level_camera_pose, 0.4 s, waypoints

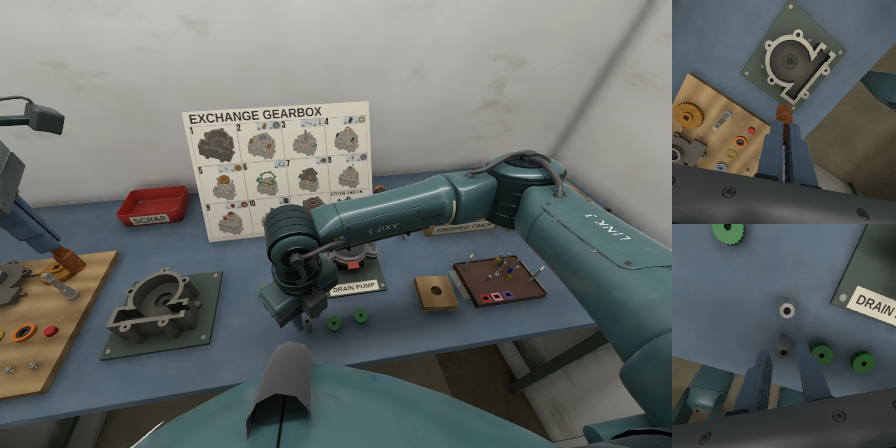R -52 443 214, 1 100 -1, 75 0 66, 26. L -378 253 228, 0 100 1, 55 1 -84, 5. Base. Head -9 45. Camera 1355, 0 70 71, 100 0 0
R487611304501600499575500566026 L405563307500600501555501416005 B500500500 E500500

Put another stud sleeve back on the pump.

R487616304501600499575500566026 L406563307500600501555501416000
